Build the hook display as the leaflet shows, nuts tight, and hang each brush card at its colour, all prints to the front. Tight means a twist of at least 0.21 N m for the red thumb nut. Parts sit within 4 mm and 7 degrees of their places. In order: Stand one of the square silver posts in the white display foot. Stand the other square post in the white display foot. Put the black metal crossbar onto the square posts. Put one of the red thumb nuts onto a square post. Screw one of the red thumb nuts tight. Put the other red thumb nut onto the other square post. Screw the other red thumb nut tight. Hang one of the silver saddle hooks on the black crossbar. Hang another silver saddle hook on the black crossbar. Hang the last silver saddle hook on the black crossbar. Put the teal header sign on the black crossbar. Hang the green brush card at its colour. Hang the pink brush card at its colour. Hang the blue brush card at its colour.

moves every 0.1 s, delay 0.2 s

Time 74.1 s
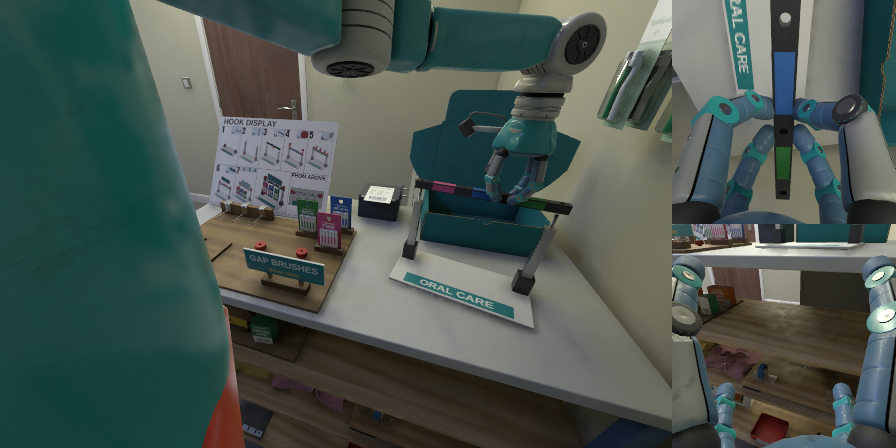C530 R553606245493495600568573509126t500427623i572500623m500572623r428500623e515556167 L573548350498600498473502596017t500515621i515500621m500484621r485500622e503490339 E557530

L500505499i468498475r534498473
L499507499i468498475r534498473
L499507500i468498475r534498473
L499504500i468498475r534498473
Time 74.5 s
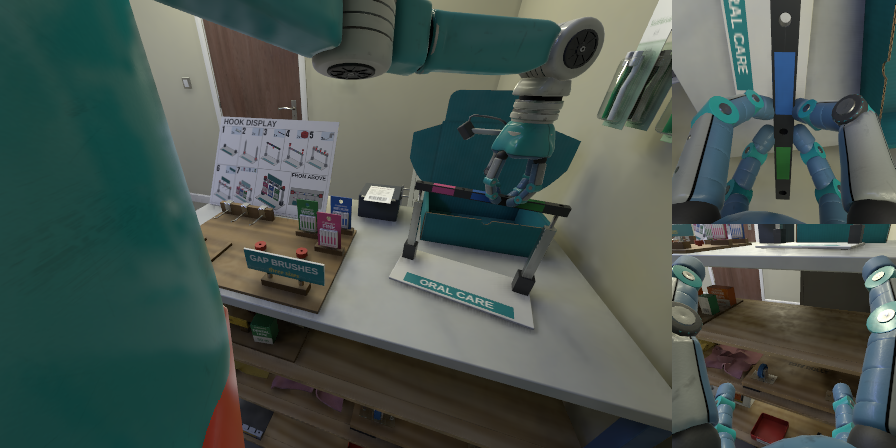C530 R553606245493495600568573509126t500427623i572500623m500572623r428500623e515556167 L573550350498600498473502596017t500515621i515500621m500484621r485500622e503491338 E557530

Li468498475r534498473
Li468498475r534498473
Li468498475r534498473
Li468497475r534498473
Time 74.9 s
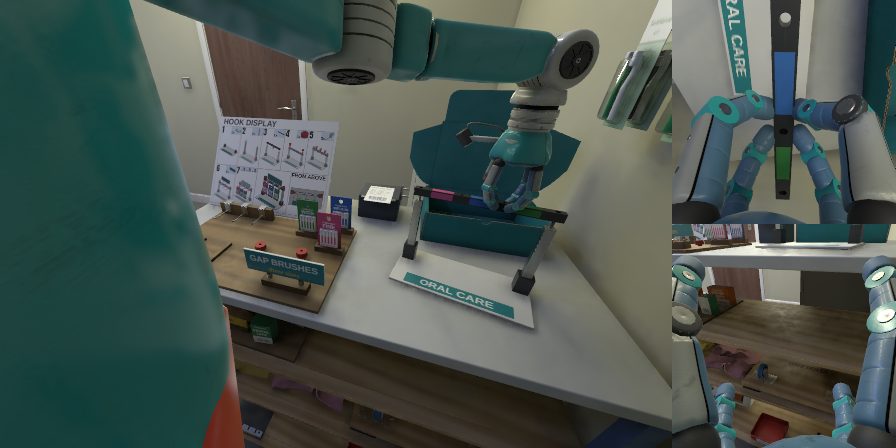C530 R553606245493495600568573509126t500427623i572500623m500572623r428500623e515556167 L573552350498600498473502596017t500515621i515500621m500484621r485500622e503492338 E557530

L499502499i468497475m500534473r534498473
L499506499i468497475r534497473
L500507500500500501500i468497475r534497473
L500506500i468497475r534497473
L500503499i468497475r534497473
Li468497475r534497473
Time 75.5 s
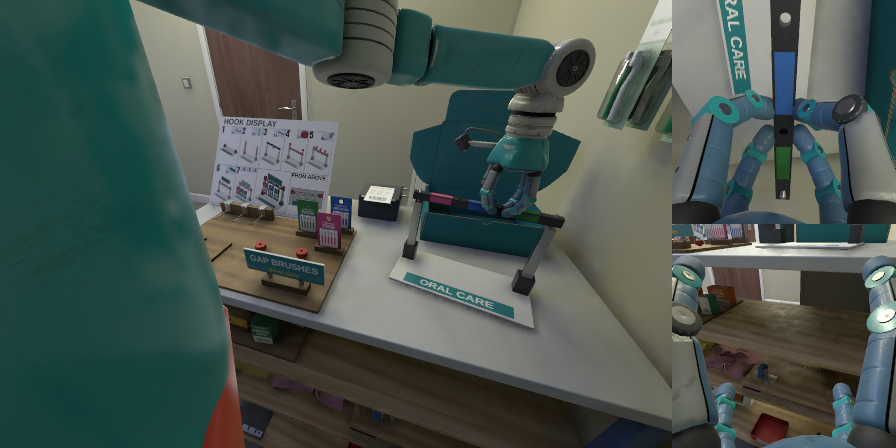C530 R553606245493495600568573509126t500427623i572500623m500572623r428500623e515556167 L573555350497600498473502596017t500515621i515500621m500484621r485500622e504493337 E557530

Li468497475r534497473
Li468497475r534497473
L499499500500500500500t500483490i474498483m500527481r527498481
Lt500494497i490499495m500510495r510499495
Lt500501500i501500500m500499500r499500500
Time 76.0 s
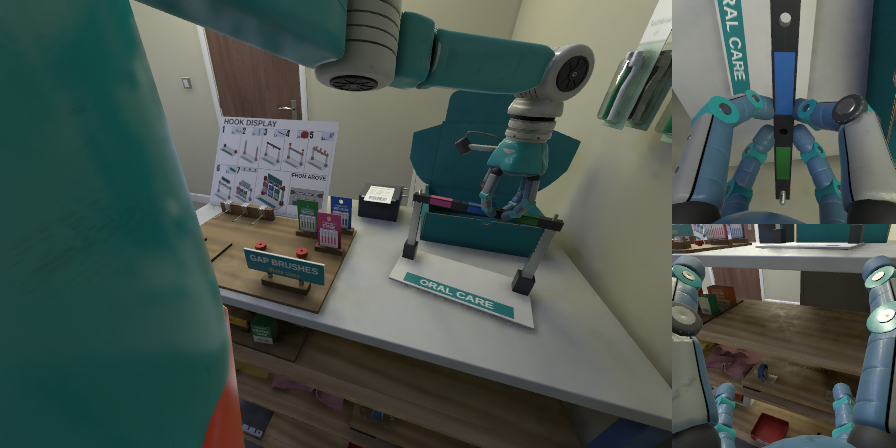C530 R553606245493495600568573509126t500427623i572500623m500572623r428500623e515556167 L573556350498600498473502596017t500515621i515500621m500484621r485500622e504494337 E557530

Lt500502500i502500500m500498500r498500500
L500500499t500503500i503500500m500497500r497500500
Lt500504500i504500500m500496500r496500500
Lt500509501i509500501m500491501r490500501
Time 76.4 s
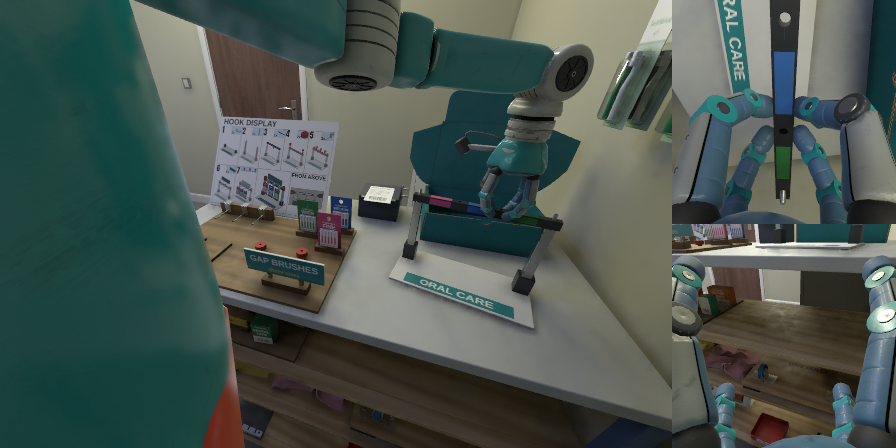C530 R553606245493495600568573509126t500427623i572500623m500572623r428500623e515556167 L573556350498600498473502596021t500517621i517500622m500483622r483500622e504494337 E557530

Lt500510501i509500501m500491501r490500501
Lt500506501m500494501r493500501
hold
L499497500
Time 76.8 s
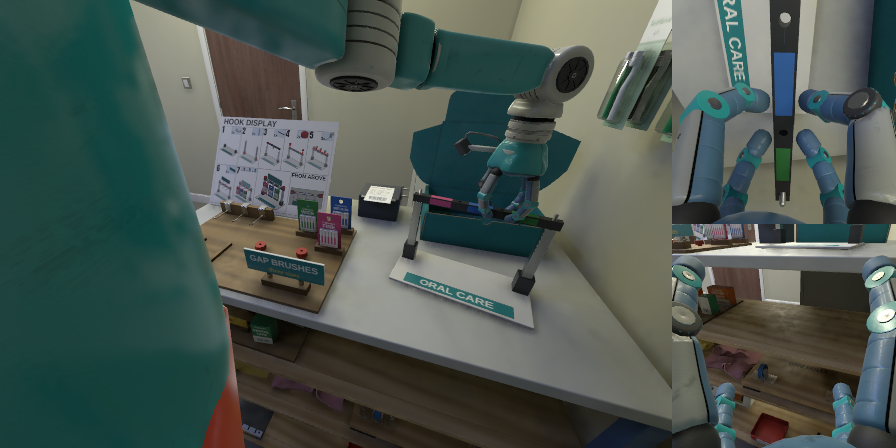C530 R553606245493495600568573509126t500427623i572500623m500572623r428500623e515556167 L573556350498600498473502596036t500525622i524500623m500475623r475500623e504494336 E557530

L499490500
L500483500e499489504
L500480499
L499482499
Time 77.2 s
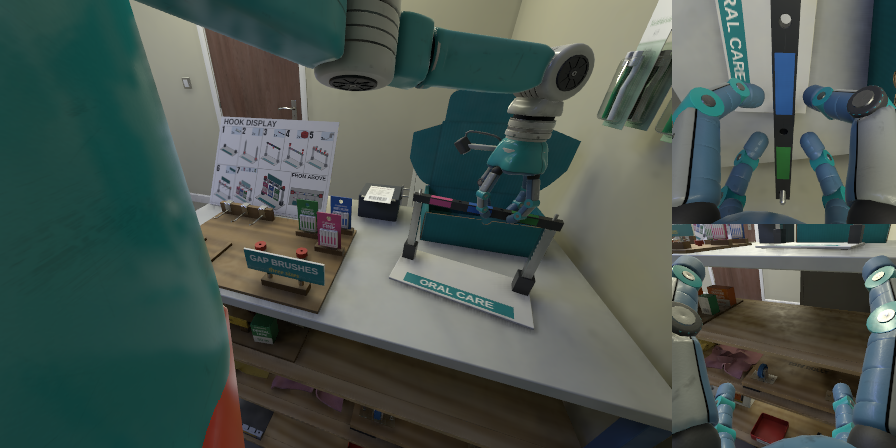C530 R553606245493495600568573509126t500427623i572500623m500572623r428500623e515556167 L573555350498600498473502596041t500527623i528500623m500473623r472500623e504493337 E557530

L499488500
hold
hold
hold
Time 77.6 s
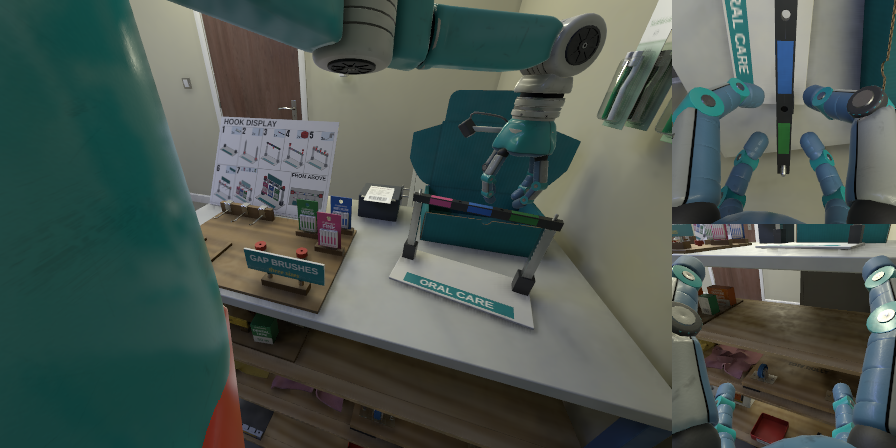C530 R553606245493495600568573509126t500427623i572500623m500572623r428500623e515556167 L573548350498600498473502596041t500527623i528500623m500473623r472500623e503489339 E557530

L491496499500496500500t500506500i506500500m500493500r494500500
L480493499501490500500
L464490500502483499500
L451488500502478499500
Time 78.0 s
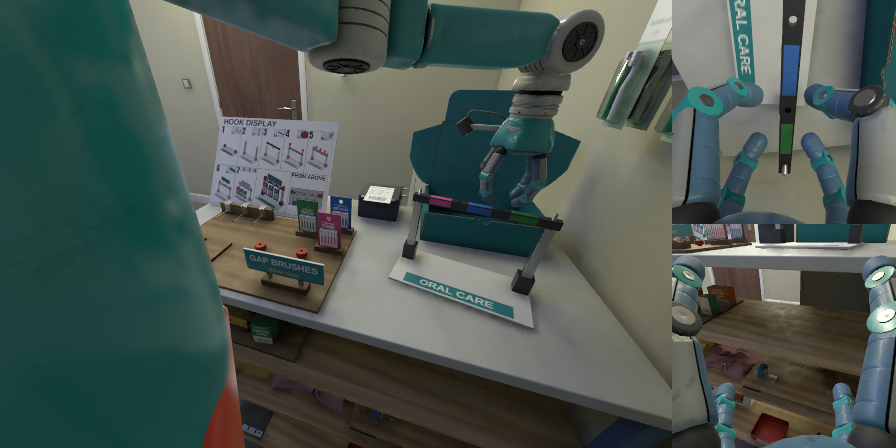C530 R553606245493495600568573509126t500427623i572500623m500572623r428500623e515556167 L569547350498600498467501594049t500532623i531500623m500469623r469500623e498489342 E557530

L442491500502476500500
L438495499502476500500
L437499499501478499500
L437502499500479499500
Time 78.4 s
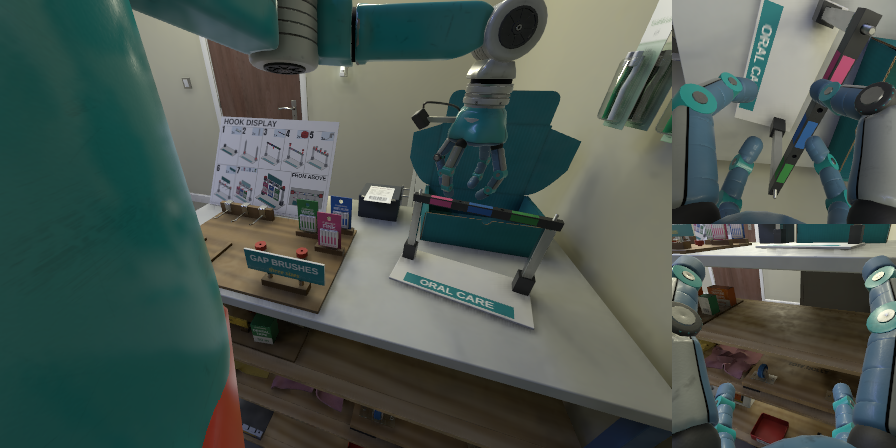C530 R553606245493495600568573509126t500427623i572500623m500572623r428500623e515556167 L546544350499600502437498578054t500533623i534500623m500466623r467500623e474489354 E557530

L438504500500480500500e441488507
L438505500500480500500e443484502
L438507499500480500500e441479498
L438508499500481500500e444477493
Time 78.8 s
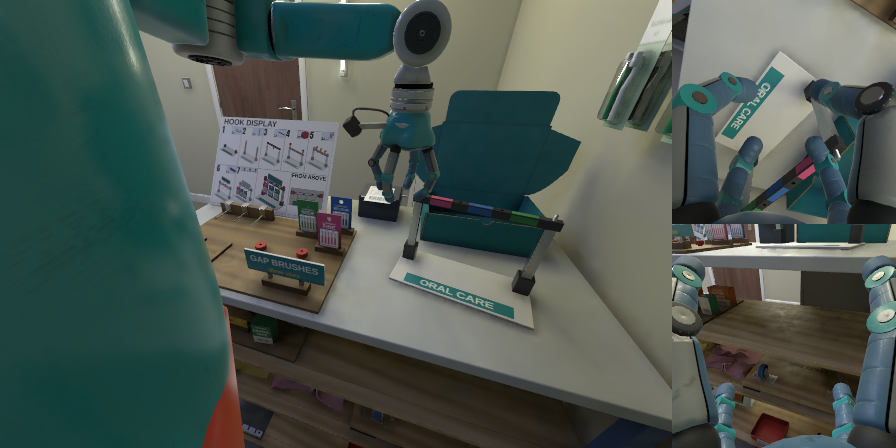C530 R553607245493495600568573509126t500427623i572500623m500572623r428500623e515556167 L519546350500600503416499554054t500533623i534500623m500466623r466500623e447485358 E557530

L438509500500481500500e447473488
Re500500501 L439509500500481499500e452464484
L439510499499480500500
L440509499499479500500
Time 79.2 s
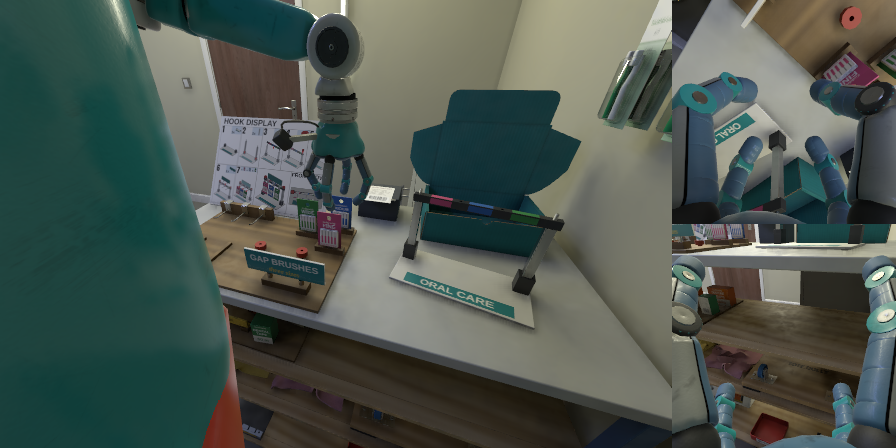C530 R553606245493495600568573509126t500427623i572500623m500572623r428500623e515556167 L492550349500600503404499528054t500533623i534500623m500466623r466500623e424471353 E557530

L442511499499478500500
L446510499499478500500
L459507499499482500500
L474504499499487500500
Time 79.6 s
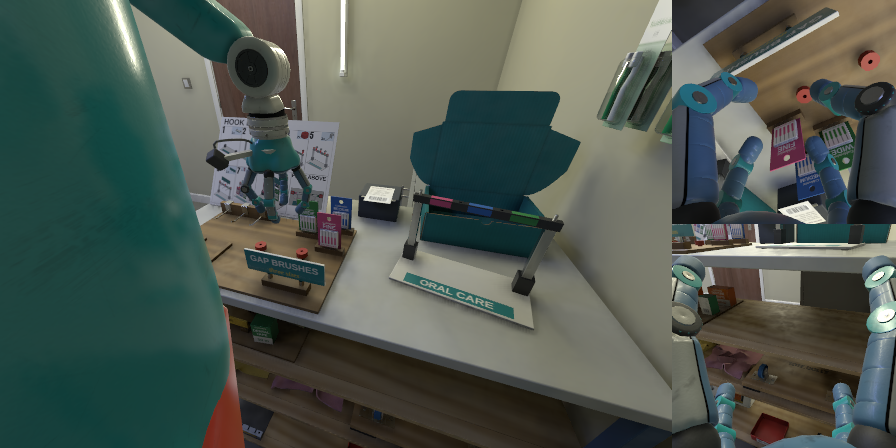C530 R553606245493495600568573509126t500427623i572500623m500572623r428500623e515556167 L469555349500600501400500499054t500533623i534500623m500466623r466500623e414458346 E557530

L487501499
L496499500500498500500
hold
hold
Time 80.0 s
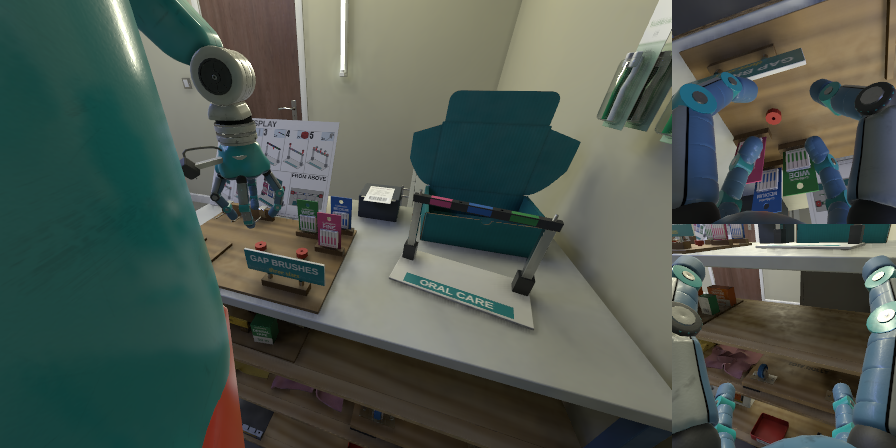C530 R554606245493495600568573509126t500427623i572500623m500572623r428500623e515556167 L460557348500600500402500483054t500533623i534500623m500466623r466500623e412449341 E557530

hold
B499500494
B497500485
B495500472
L499499499 B494500461
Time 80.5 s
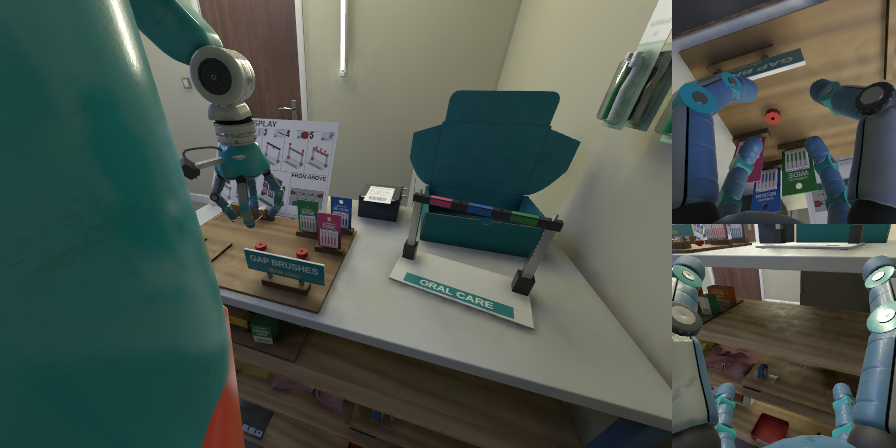C530 R553606245493495600568573509126t500427623i572500623m500572623r428500623e514556167 L460557348500600500402500482054t500533623i534500623m500466623r466500623e412449341 E557530

R500499499 L501499500 B492499451
B490499441
L501499500500501500500 B489498432
B489497426
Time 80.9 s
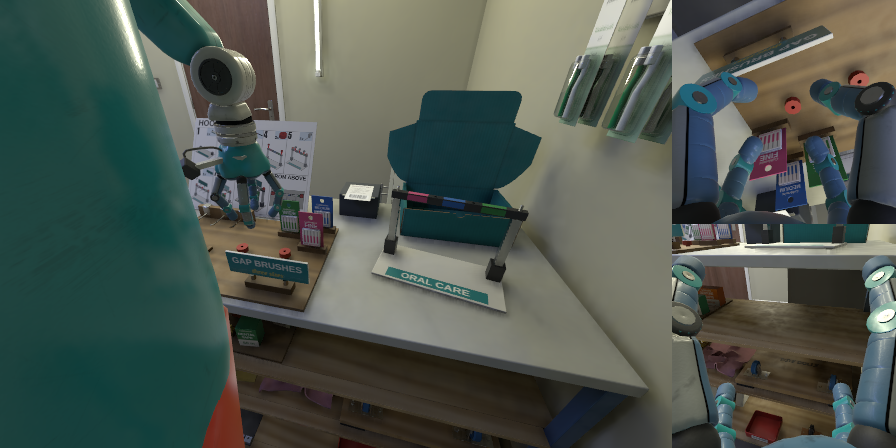C530 R554606245493495600568573509126t500427623i572500623m500572623r428500623e515556167 L460557348500600500402500482054t500533623i534500623m500466623r466500623e412449341 E557530

R500499499 B487496418
B486496411
B486495407
B487494406
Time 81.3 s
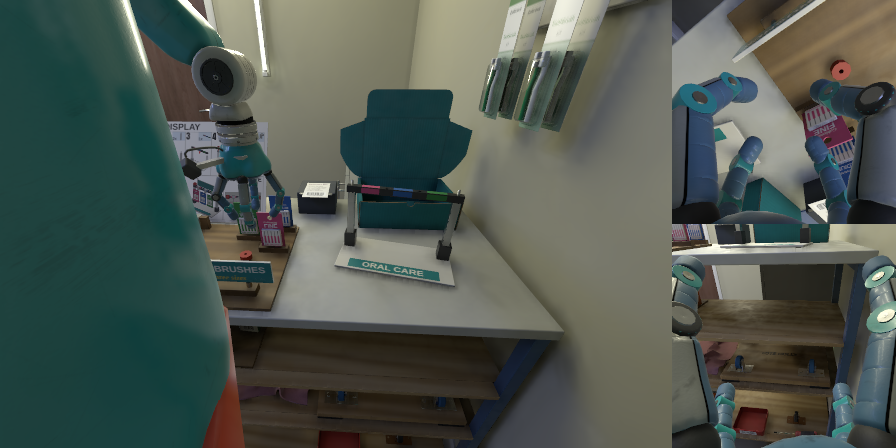C530 R553607244493495600568573509126t500427623i572500623m500572623r428500623e513556166 L460557348500600500401500483054t500533623i534500623m500466623r466500623e414450343 E557530

L502499500 B486493405
B485494408
B486492414
B487490423
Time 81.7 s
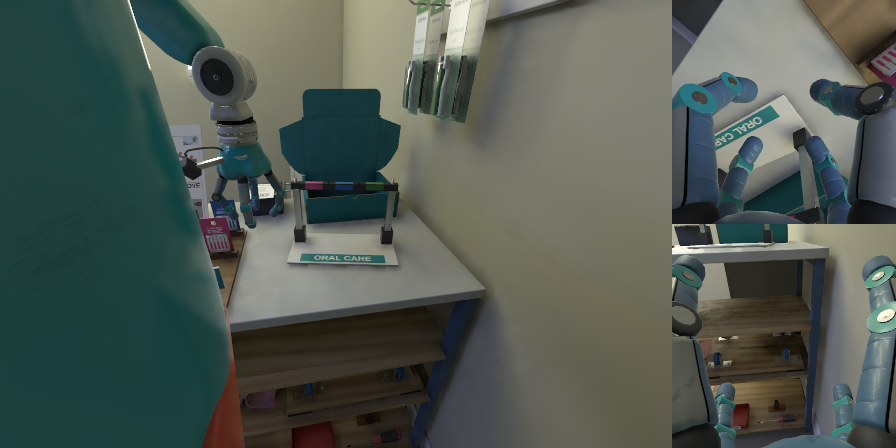C530 R553607244493495600568573509126t500427623i572500623m500572623r428500623e515556167 L460557348499600500401500483054t500533623i534500623m500466623r466500623e411450341 E557530

L501499500 B488489431
R501499500 B488489439
B490488452
L498499500 B492487463
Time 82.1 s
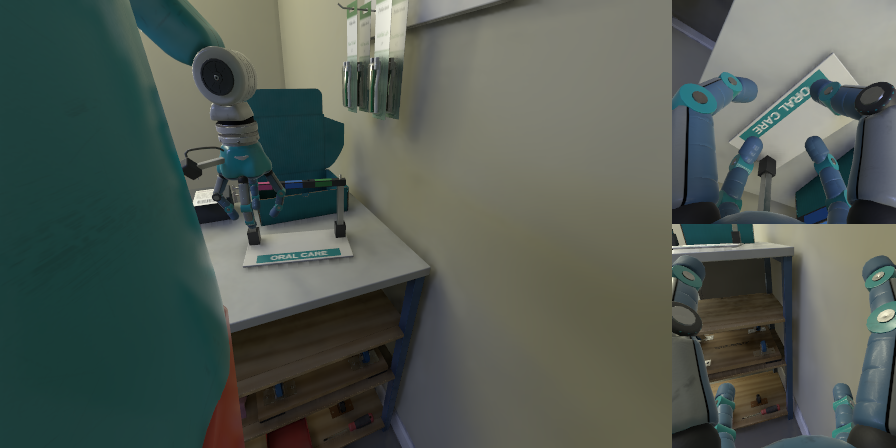C530 R553607244493495600568573509126t500427623i572500623m500572623r428500623e514556167 L460557349500600500401500483054t500533623i534500623m500466623r466500623e413450342 E557530

L500498499 B495486477
B495486491
R499499502 L498500501500499500500 B493486509
L496499499 B491486522
